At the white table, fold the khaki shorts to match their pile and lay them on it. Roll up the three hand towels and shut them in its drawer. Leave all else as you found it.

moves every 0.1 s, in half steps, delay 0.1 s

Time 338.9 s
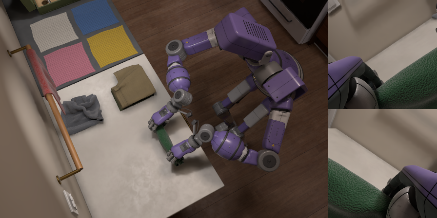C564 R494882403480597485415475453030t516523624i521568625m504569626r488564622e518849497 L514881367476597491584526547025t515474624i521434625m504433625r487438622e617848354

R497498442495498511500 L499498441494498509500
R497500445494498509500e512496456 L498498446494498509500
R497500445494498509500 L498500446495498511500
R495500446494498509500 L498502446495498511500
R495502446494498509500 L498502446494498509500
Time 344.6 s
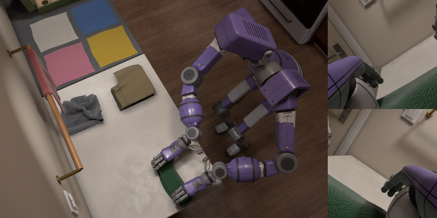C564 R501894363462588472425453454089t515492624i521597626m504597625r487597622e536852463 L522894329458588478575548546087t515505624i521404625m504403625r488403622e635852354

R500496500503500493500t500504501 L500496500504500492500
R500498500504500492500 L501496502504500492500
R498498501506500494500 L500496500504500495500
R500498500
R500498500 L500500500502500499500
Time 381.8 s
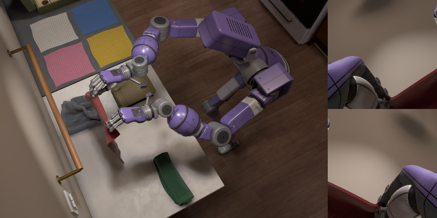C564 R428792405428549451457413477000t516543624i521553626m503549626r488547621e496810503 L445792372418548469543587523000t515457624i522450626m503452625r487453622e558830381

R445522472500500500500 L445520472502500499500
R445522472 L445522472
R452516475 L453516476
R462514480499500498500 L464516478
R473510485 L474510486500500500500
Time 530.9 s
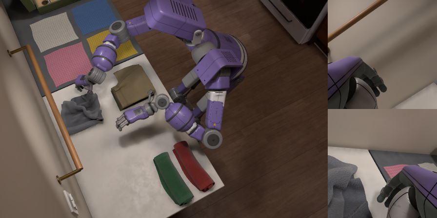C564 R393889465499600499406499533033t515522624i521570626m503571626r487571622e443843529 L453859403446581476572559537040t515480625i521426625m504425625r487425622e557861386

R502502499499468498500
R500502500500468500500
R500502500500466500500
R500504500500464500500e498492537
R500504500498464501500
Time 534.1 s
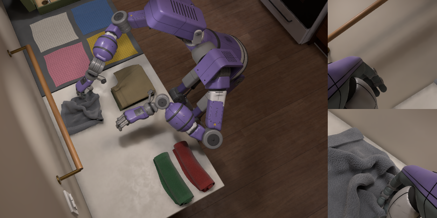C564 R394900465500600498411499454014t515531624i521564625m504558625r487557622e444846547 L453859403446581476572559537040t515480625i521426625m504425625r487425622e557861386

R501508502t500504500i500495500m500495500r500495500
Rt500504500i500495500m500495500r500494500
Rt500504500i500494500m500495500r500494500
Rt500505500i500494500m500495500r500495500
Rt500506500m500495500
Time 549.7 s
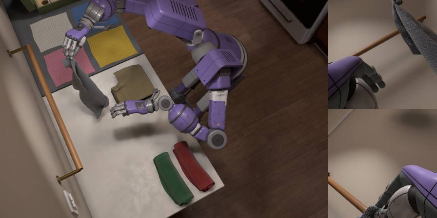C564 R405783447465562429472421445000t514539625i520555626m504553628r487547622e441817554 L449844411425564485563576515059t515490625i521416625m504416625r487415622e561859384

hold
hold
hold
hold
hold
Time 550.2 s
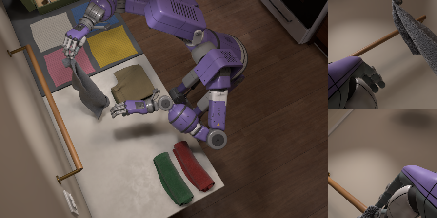C564 R405783447465562429472421445000t514539625i520555626m504553628r487547622e441817554 L449844411425564485563576515059t515490625i521416625m504416625r487415622e561859384

hold
hold
hold
hold
hold
L498498501505498504500t500494500i500505500m500505500r500505500e498500501
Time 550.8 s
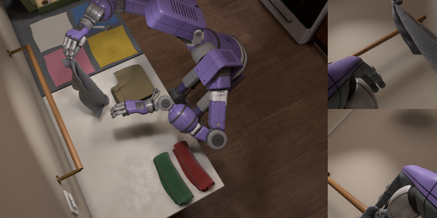C564 R405783447465562429472421445000t514539625i520555626m504553628r487547622e441817554 L449844411425564485563576515059t515490625i521416625m504416625r487415622e561859384

L495494503511498505500e493506504
L493490504517496508500i500505500m500505500r500505500
L493490507523496509500t500496500i500505500m500505500r500505500
L491488508527494511500i500502500m500501500
L490486507528494513500t501483497i500509499m500505499
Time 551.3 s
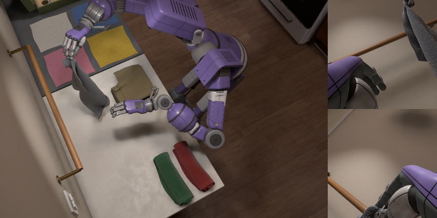C564 R405783447465562429472421445000t514539625i520555626m504553628r487547622e441817554 L447842412421560493556577531045t515483625i521423625m504423625r487423622e558864388

L488486508528494513500t500498500i500502500m500501500
L489486509528494513500t501486497i500509499m500506499e477530523
L489486509529494514500t500507501i500497500m500500501e476530526
L491486508528494513500m500499500e476530528
R500498500 L491486508529492512500e472530533
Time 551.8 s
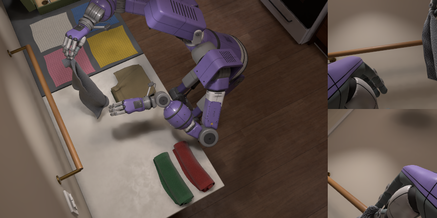C564 R405783447465562429472421445000t514539625i520555626m504553628r487547622e441817554 L444837415414550505544571556039t515479624i521426625m504425625r487424622e552872394

L489488509529492512500m500499500
L488486508528494513500
L488486508529494514500t500501500
L489486509528494513500
L491488508528494513500
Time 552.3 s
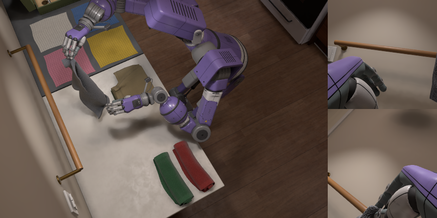C564 R405783447465562429472421445000t514539625i520555626m504553628r487547622e441817554 L441833417408539511534559574042t515481624i521425625m504424625r487424622e544880405

L489488509528494513500
L489488509528492513500e468518543
L489486509528492513500e467516541
L491486511528494513500e468514546
L489486509531494513500e468512546
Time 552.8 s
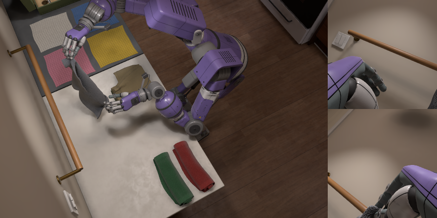C564 R405783447465562429472421445000t514539625i520555626m504553628r487547622e441817554 L438829420404525513523540589042t515482624i521425625m504424625r487424622e536885417

L489486509529494512500e472504533
L489486509528494513500e472498519
L489486509528494513500e473494511
L489488512529494512500e473492511
L489486512528494513500e474488508
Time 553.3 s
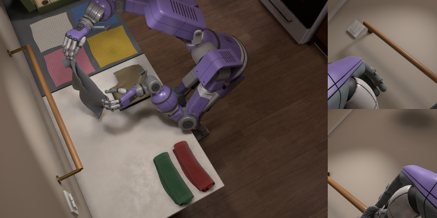C564 R405783447465562429472421445000t514539625i520555626m504553628r487547622e441817554 L435825423401510513514516598042t515482624i521425625m504425625r487424622e528884422

L489490509524494510500e478488500
L493492507520494508500e482488495
L494494506514496507500e487490494
L497494502509498506500e491492494
L498498501
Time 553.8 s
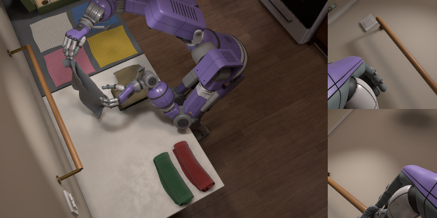C564 R405783447465562429472421445000t514539625i520555626m504553628r487547622e441817554 L433822425400500509509501600042t515482624i521425625m504425625r487424622e524882422

L500498500502500499500
hold
hold
hold
L492500496500506500500
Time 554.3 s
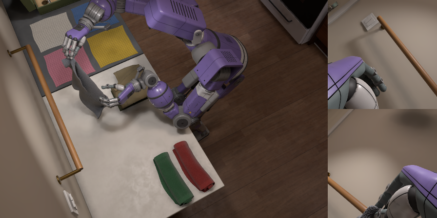C564 R405783447465562429472421445000t514539625i520555626m504553628r487547622e441817554 L433822425400500509509500600042t515482624i521425625m504425625r487424622e524881422

L482500491500512500500
L474498486500516500500
L468498485500520500500e508484466
L464498486500522500500e508480461
L462498487500522500500e504480463
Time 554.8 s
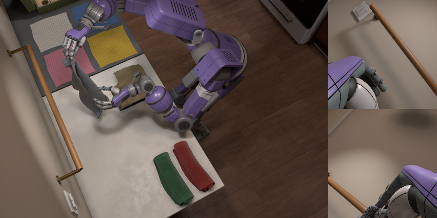C564 R405783447465562429472421445000t514539625i520555626m504553628r487547622e441817554 L426822422403500525525500597042t515482624i521425625m504425625r487424622e525878415

L464498490500522500500
L465496495500520500500
L466498503500518500500
L465498509500518500500
L462498516500514500500
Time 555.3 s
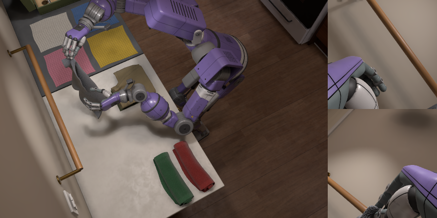C564 R405783447465562429472421445000t514539625i520555626m504553628r487547622e441817554 L416821422409500542542500591042t515482624i521425625m504425625r487424622e523872409

L463498517500508500500
L463500520500504500500
L463500520e473488513
L465500519
L466500518
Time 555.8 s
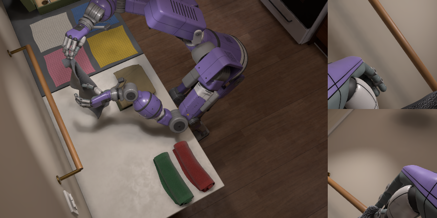C564 R405783447465562429472421445000t514539625i520555626m504553628r487547622e441817554 L406821428411500546546500589042t515482624i521425625m504425625r487424622e516869412

L470500516
L476498514e485486503
L482500509e490484492
L489500505e494488492
hold
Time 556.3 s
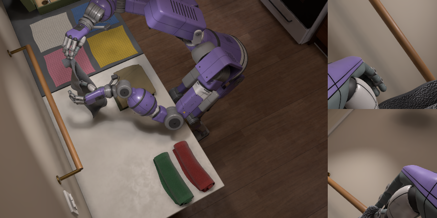C564 R405783447465562429472421445000t514539625i520555626m504553628r487547622e441817554 L400821431411500546546500589042t515482624i521425625m504425625r487424622e512866413

L498500501
hold
hold
hold
hold
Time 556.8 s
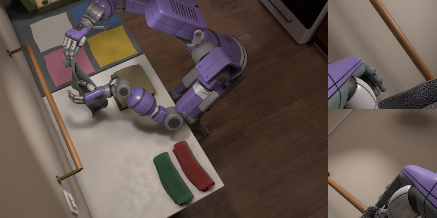C564 R405783447465562429472421445000t514539625i520555626m504553628r487547622e441817554 L400821431411500546546500589042t515482624i521425625m504425625r487424622e512866413

hold
hold
hold
hold
hold
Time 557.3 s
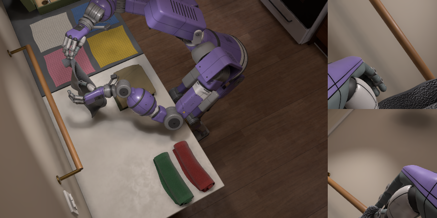C564 R405783447465562429472421445000t514539625i520555626m504553628r487547622e441817554 L400821431411500546546500589042t515482624i521425625m504425625r487424622e512866413

Lt500499500m500501500
L501500502t500495500i500504500m500505500r500505500
Le502492489
L501500504t500495500m500505500r500505500
Lt500496500i500504500m500505500r500505500e503490486
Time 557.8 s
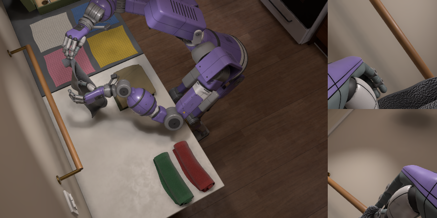C564 R405783447465562429472421445000t514539625i520555626m504553628r487547622e441817554 L400821432411500546546500589032t515476624i521429625m504430625r487429622e512865412

L501502504t500496500m500505500r500505500
L502500503t500496500i500503500m500505500r500505500
L502500506t500496500i500504500m500505500r500505500
Lt500496500m500505500r500505500
L501500504t500495500i500504500m500505500r500505500
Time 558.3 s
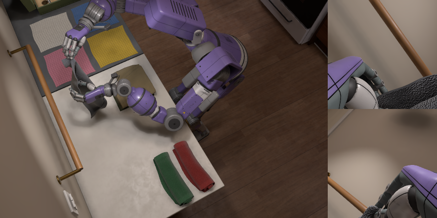C564 R405783447465562429472421445000t514539625i520555626m504553628r487547622e441817554 L400821432411500546546500589020t515471624i521434625m504437625r487436622e512864411

L502500503t500496500i500504500m500505500r500505500
L502500503t500495500m500505500r500505500
L501500504t500495500i500504500m500505500r500505500
L501500504t500495500i500504500m500505500r500505500
L501500504t499495500m500505500r500505500
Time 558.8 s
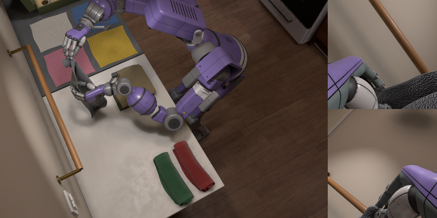C564 R405783447465562429472421445000t514539625i520555626m504553628r487547622e441817554 L401821433411500546546500589006t516464625i521440625m504445626r487444622e512865412

Lt499495500i500504500m500506500r500505500
L501500502t500495500i500504501m500506500r500505500
Lt500493499i500504500m500506499r500506500
Lt500492499i500506500
Lt500496499i500507499m500504498
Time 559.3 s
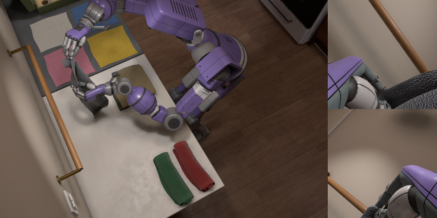C564 R405783447465562429472421445000t514539625i520555626m504553628r487547622e441817554 L401821434411500546546500589000t515462626i521444626m503449627r487452622e512865412

Li500507499
Li500508498
Lt502479493i499510496m501507496
Lt504464484i497518492m502511494
Lt506453473i496525486m502515491
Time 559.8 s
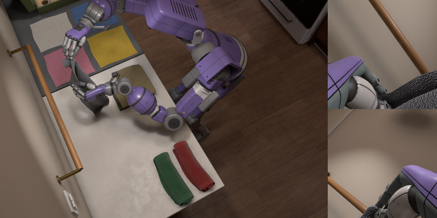C564 R405783447465562429472421445000t514539625i520555626m504553628r487547622e441817554 L401821434411500546546500589000t515461626i525448626m505450627r487453622e512865412

Li495524487
Lt506456474
hold
hold
Li496525487
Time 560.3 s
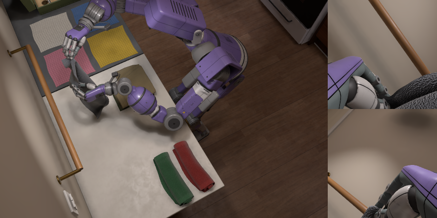C564 R405783447465562429472421445000t514539625i520555626m504553628r487547622e441817554 L401821434411500546546500589000t514460625i523447626m504450627r487453622e512865412

hold
hold
hold
hold
hold
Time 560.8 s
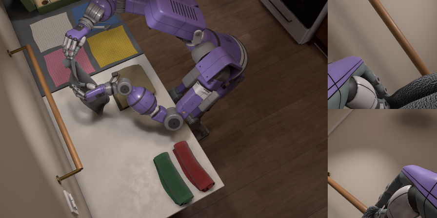C564 R405783447465562429472421445000t514539625i520555626m504553628r487547622e441817554 L401821434411500546546500589000t513460625i522447626m504450627r487453622e512865412

hold
hold
hold
hold
hold
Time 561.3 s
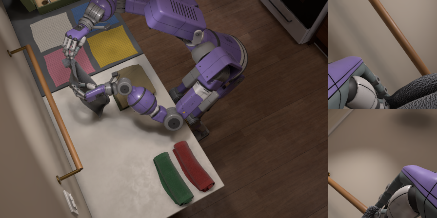C564 R405783447465562429472421445000t514539625i520555626m504553628r487547622e441817554 L401821434411500546546500589000t513460625i522447626m504450627r487453622e512865412

hold
hold
L504498495494500499500
R501500502 L508496490487498499500
R501502502500502500500 L513492484481496496500
L515488480477496494500
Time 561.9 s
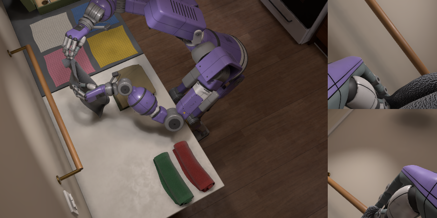C564 R405783447465562429472421445000t514539625i520555626m504553628r487547622e441817554 L402821432411504545545505589000t513460625i522447626m504450627r487453622e513863409

R501504502499502498500 L519484478472496495500
R499504503 L520484477469494494500e514472464
R499504503 L520482479469494494500e513470465
R502504503500502500500 L520482479471494493500e512470468
L519482482471494493500e512472471
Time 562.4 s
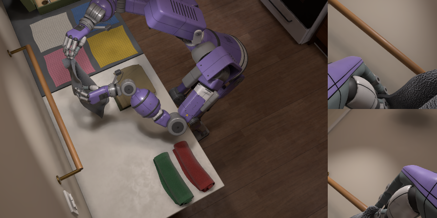C564 R405784448465562430470421446000t514539625i520555626m504553628r487547622e441818555 L407817426409520537541526587000t513460625i522447626m504450627r487453622e516856400

R501502502 L519480482469494494500e511470473
R499504503499502498500 L519480482469494494500e511470473
R499504503 L519478482469494494500e511470473
R501504502 L519478485471494493500e509470477
R502502503500502500500 L518474488469494494500e510468479
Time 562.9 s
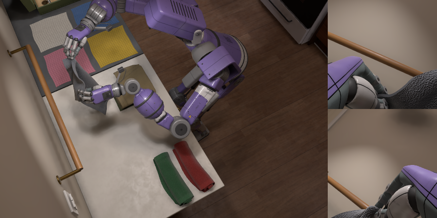C564 R405785449464562430469421447000t514539625i520555626m504553628r487547622e441818555 L412812421409534524538547579000t513460625i522447626m504450627r487453622e519848394

R502502503 L518474488469494494500
R501504502 L518474491469494494500
R501504502 L517474489469494494500
R499504503500502500500 L516474492471496493500
R501504504 L517472493471494493500
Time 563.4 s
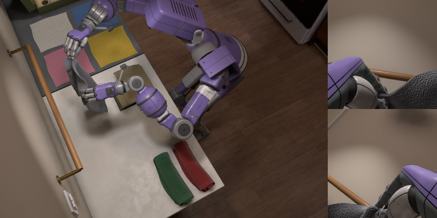C564 R406786449463562430468421447000t514539625i520555626m504553628r487547622e441819556 L417806417410543508537566565000t514460625i522447626m504450627r487453622e521840389

R502504503499502498500 L517470496469494494500
R499502503499502498500 L513470498469494494500e502462489
R499504503 L512470499469494494500e504460488
R501504502500502500500 L511470502469494494500
R501502502 L512470504471494493500
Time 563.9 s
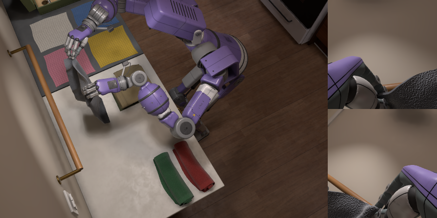C564 R406787450462562431467421448000t514539625i520555626m504553628r487547622e441820557 L421798415413548489538580547000t514460625i522447626m504450627r487453622e521831387

R501502502500502500500 L513468506471494493500
R502504503 L512468504471494493500
L508474504475496495500
R499502503499502498500 L506478506479496497500
Re502494506 L505484504483498497500
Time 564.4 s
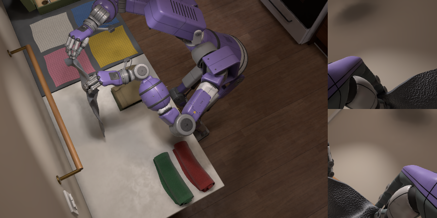C564 R406788451462562431466421449000t514539625i520555626m504553628r487547622e441820557 L424790416416548473541587527000t514460625i522447626m504450627r487453622e521823386

L504490502489498498500
L503494501
hold
hold
hold
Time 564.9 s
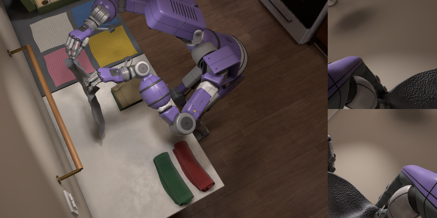C564 R406788451461562431465421449000t514539625i520555626m504553628r487547622e442819558 L425788416417546468541588522000t514460625i522447626m504450627r487453622e521822386

hold
hold
hold
hold
hold
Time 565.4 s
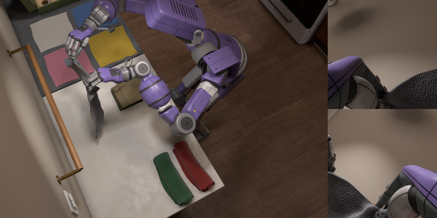C564 R406788451461562431465421449000t514539625i520555626m504553628r487547622e442819558 L425788416417546468541588522000t514460625i522447626m504450627r487453622e521822386

hold
hold
hold
hold
hold
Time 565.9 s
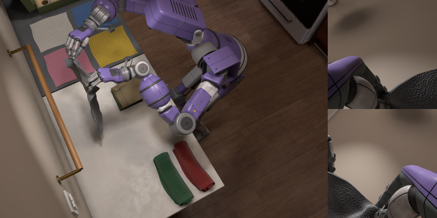C564 R406788451461562431465421449000t514539625i520555626m504553628r487547622e442819558 L425788416417546468541588522000t514460625i522447626m504450627r487453622e521822386

hold
hold
hold
hold
hold
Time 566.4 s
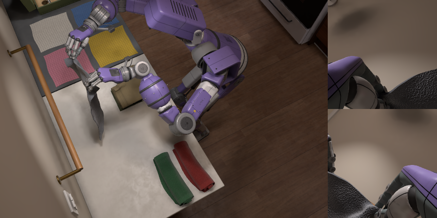C564 R406788451461562431465421449000t514539625i520555626m504553628r487547622e442819558 L425788416417546468541588522000t514460625i522447626m504450627r487453622e521822386

hold
hold
hold
hold
hold
